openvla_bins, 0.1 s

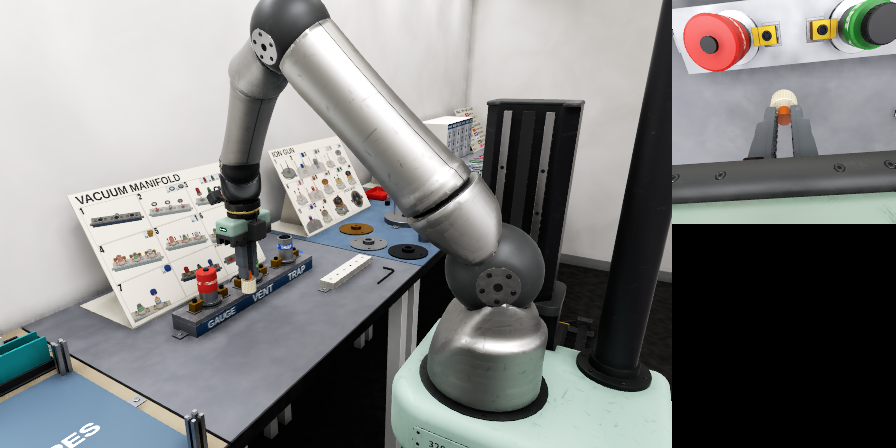R -183 97 938, 1 95 32, 54 -27 80, 13. Base. Camera 494, -1 -95 -31

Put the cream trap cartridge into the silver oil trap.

131 113 137 128 134 130 1 128 128 128
